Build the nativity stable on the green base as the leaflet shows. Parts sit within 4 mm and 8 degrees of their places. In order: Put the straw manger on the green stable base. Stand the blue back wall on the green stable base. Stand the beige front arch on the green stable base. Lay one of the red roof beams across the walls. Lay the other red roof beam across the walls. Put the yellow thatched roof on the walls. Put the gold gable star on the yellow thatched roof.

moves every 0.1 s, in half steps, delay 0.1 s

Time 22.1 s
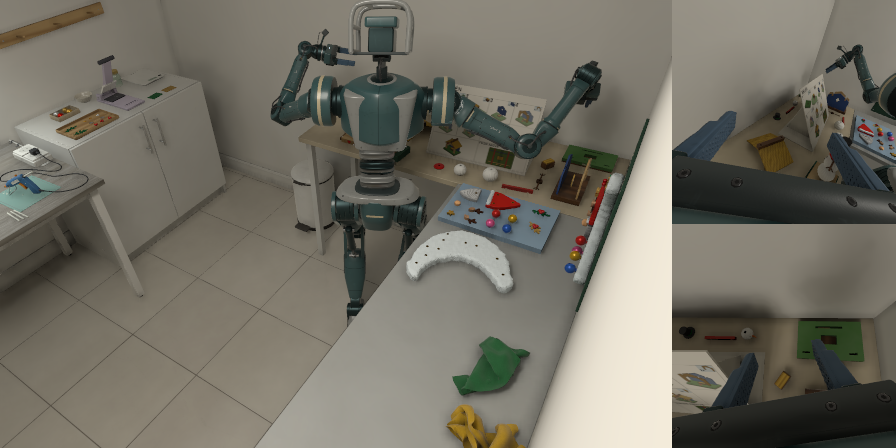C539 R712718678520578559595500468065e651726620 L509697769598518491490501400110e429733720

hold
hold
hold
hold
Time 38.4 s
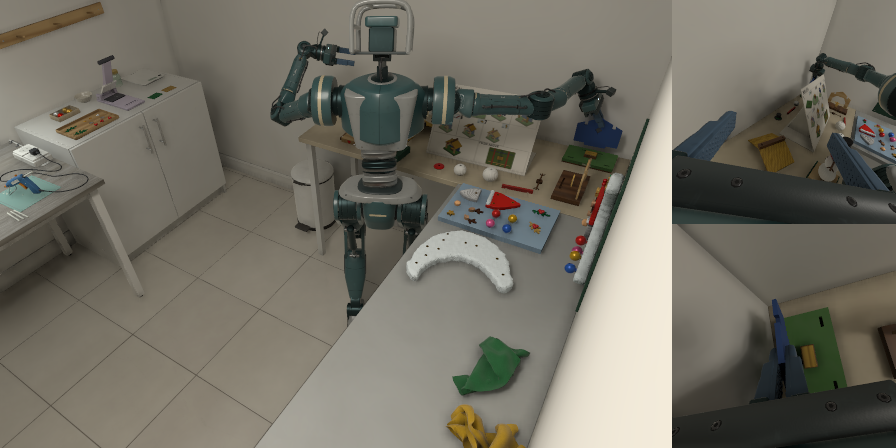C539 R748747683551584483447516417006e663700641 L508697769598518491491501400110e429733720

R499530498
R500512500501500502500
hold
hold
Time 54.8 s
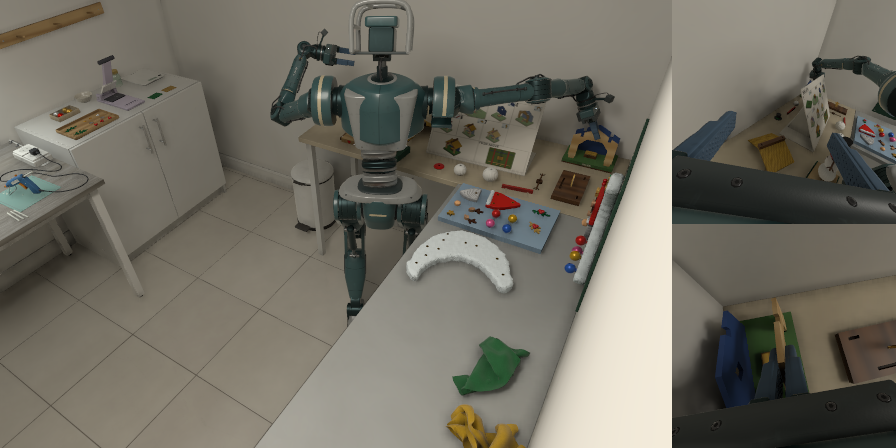C539 R742755674536585461445486418005e664691652 L508697769598518491491501400110e429733720

R501506497507500496500
R495508489512500492500
R491512486515500490500
R490516488518500491500
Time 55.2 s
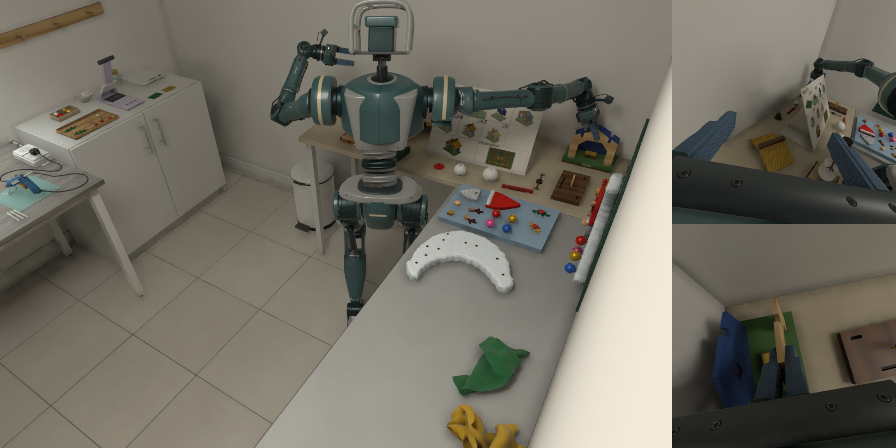C539 R741756673539586466445492417005e664694646 L508697769598518491491501400110e429733720

R494510490514502491500
R496504493509502492500
R498504497
hold
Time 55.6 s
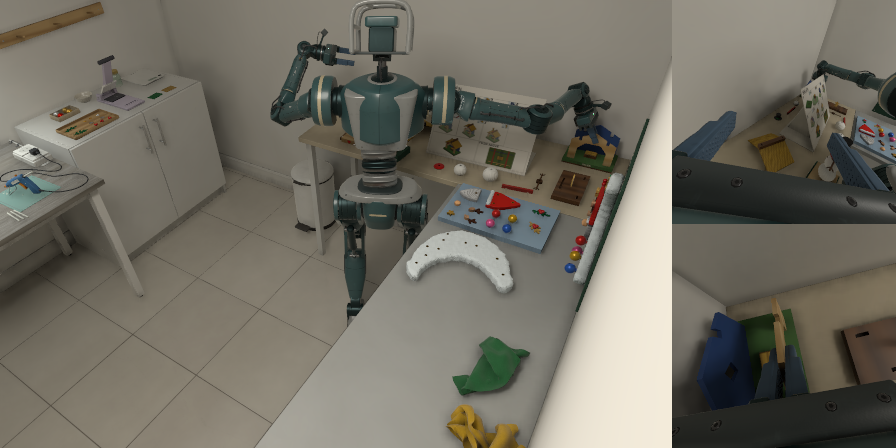C539 R740758671543586472444501417005e661710635 L508696769598518491491501400110e429733720

R502504499502500499500
hold
hold
hold
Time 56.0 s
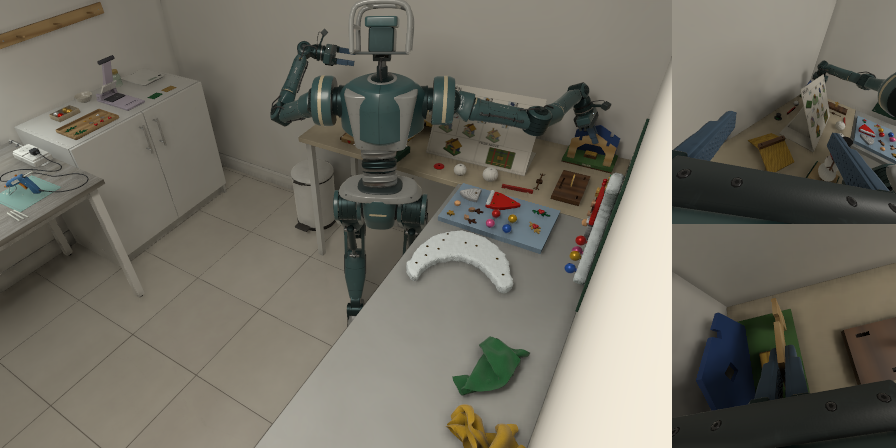C539 R740758671543586473444502417005e661711634 L508696768598518491491501400110e429733720

R500504500500500500516
hold
hold
hold
hold
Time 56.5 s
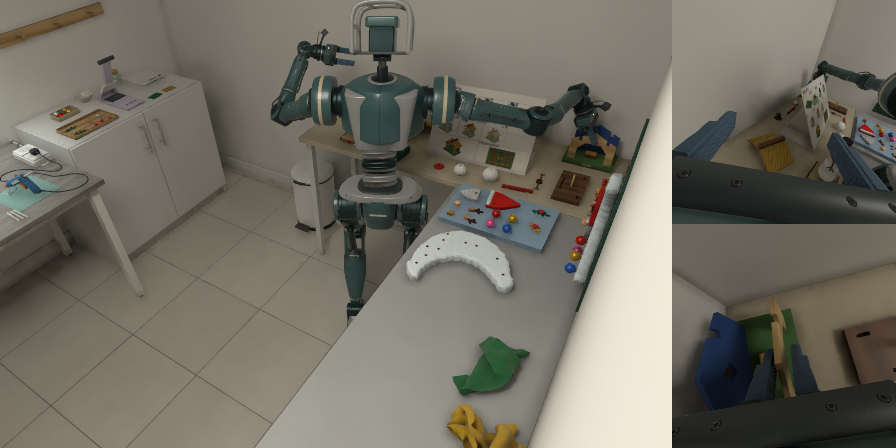C539 R740758671543586473444502417021e661711634 L508697769598518491491501400110e429733720

hold
hold
hold
hold
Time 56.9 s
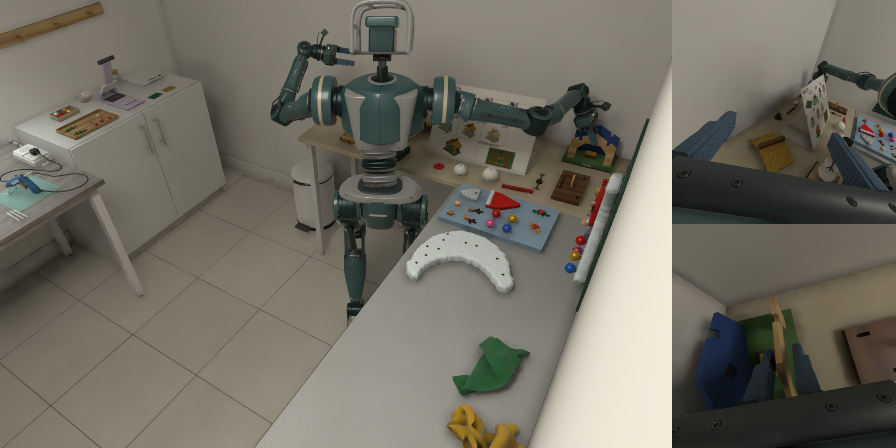C539 R740758671543586473444502417021e661711634 L508696769598518491491501400110e429733720

R501484502
R501468502
R500454500
R499452498500500500529
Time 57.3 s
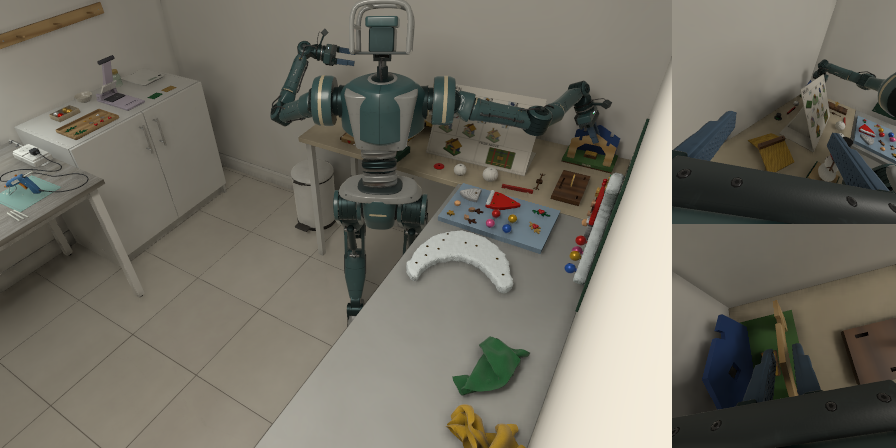C539 R740755671543586473444502417021e661710634 L508696769598518491491501400110e429733720

R500448496498496497500
R495448492497492495500
R473466465494486490500
R452486436493480485500e455574415
